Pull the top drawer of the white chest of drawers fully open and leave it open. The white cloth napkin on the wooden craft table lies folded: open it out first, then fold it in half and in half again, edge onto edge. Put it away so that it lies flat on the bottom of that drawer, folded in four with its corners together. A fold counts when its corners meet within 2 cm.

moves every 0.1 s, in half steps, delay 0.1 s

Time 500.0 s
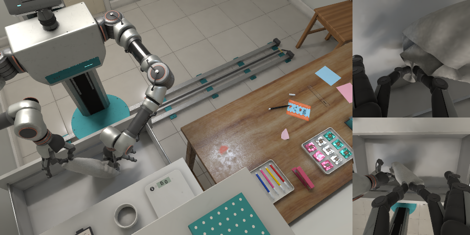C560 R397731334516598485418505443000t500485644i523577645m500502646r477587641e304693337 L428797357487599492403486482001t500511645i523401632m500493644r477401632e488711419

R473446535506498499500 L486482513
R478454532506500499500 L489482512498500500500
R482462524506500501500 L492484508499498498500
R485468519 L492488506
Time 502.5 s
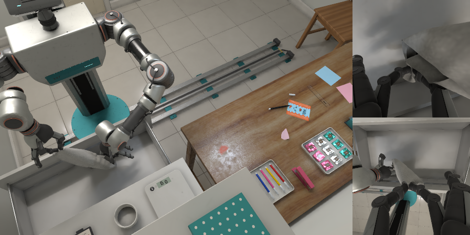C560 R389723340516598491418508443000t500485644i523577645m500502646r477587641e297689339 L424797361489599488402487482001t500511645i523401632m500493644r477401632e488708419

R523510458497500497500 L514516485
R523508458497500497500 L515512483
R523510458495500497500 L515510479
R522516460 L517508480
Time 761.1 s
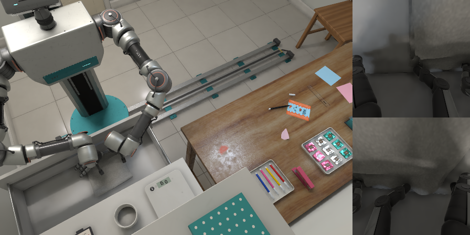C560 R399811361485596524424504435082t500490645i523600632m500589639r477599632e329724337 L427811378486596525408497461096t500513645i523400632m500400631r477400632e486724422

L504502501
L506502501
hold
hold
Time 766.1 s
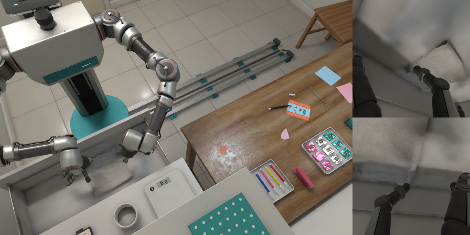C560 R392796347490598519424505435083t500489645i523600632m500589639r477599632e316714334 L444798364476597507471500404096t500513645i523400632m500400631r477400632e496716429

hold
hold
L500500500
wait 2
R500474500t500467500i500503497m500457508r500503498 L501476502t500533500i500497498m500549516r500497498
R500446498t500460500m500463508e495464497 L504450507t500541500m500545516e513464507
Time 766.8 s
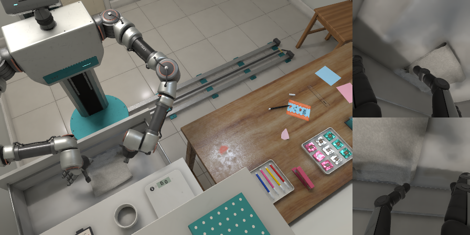C560 R392796347489598519424504435083t500489645i523600632m500589639r477599632e316715334 L445797363476597507472500404096t500513645i523400632m500400631r477400632e496716429

R500422498t500455499m500475505r500503498 L506428510t500543499m500535510
R501408496t500465498i500504496m500502500 L506416510t500534498m500504501
R501398496t500473499m500514500 L508406510t500526498m500490500
R503394497t500477499m500517500 L509402513500500500500t500519500i500498498m500485500
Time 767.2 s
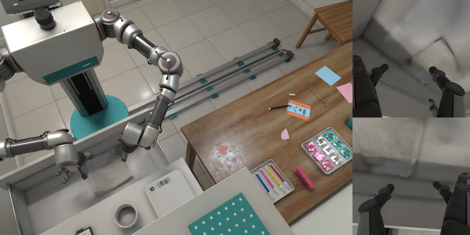C560 R392780346490598519424504435092t500447646i523600632m500557647r477603629e314706334 L446783365477597507473500404095t500554646i523399631m500441647r477397629e499707432

R502392499498500500500 L511400515t500512500
R501394502493500496500e488436505 L510400517500500498500
R497400512485502492500m500501500 L516404527498502493500t500505499
R495408519478502490500 L521410538493504488500t500503499
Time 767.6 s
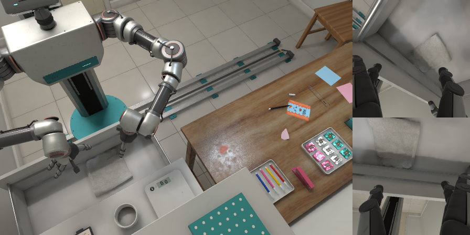C560 R393757346492598516424504435126t500426645i523600632m500574647r477603629e312693334 L448761368477597506473500404126t500572646i523399631m500426646r477397629e503695436

R496428524476502488500 L526424552490504483500e524436553
R497450522478502488500 L531438559486506480500
R495464519480502489500 L531450557486506480500
R498470516483502492500 L528460552488504481500
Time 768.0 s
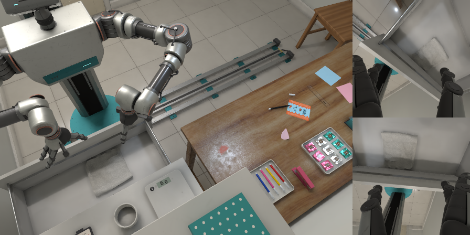C560 R392740350501600499423500436126t500424645i523600632m500574647r477603629e307684336 L454744379489599498469495405126t500575645i523399631m500426647r477397629e508682448

R499476512487500493500e494470509 L526468546490504481500
R498482510489500493500e491460512 L521474538492504484500
Re494472509 L517480531493504488500
R500496502 L513484524496502491500
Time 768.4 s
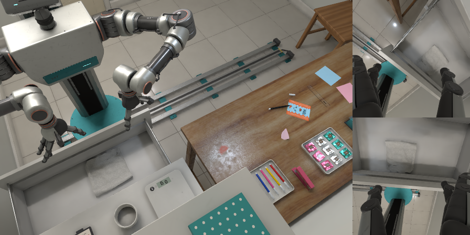C560 R391735353507599488422498437126t500424645i523600632m500574647r477603629e304677338 L460736389503599489465491407126t500575645i523399631m500426647r477397629e511675459

L507492512499502496500
hold
L500500500
hold
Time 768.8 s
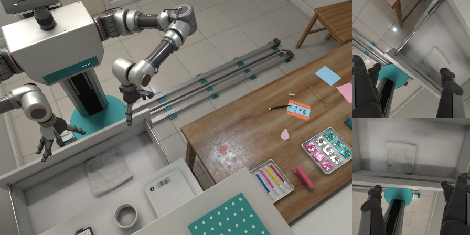C560 R391734353507599487422498437126t500424645i523600631m500574647r477603629e304676338 L461734392507599487463490407126t500575645i523399631m500426647r477398629e512674462

hold
hold
hold
hold
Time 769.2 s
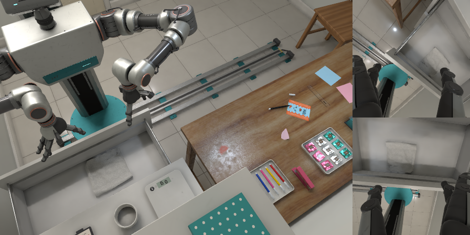C560 R391734353507599487422498437126t500424645i523600631m500574647r477603629e304676338 L461734392507599487463490407126t500575645i523399631m500426647r477398629e512674462

hold
hold
hold
hold
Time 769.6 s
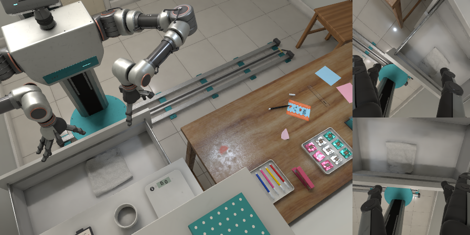C560 R391734353507599487422498437126t500424645i523600631m500574647r477603629e304676338 L461734392507599487463491407126t500575645i523399631m500426647r477398629e512674462

done
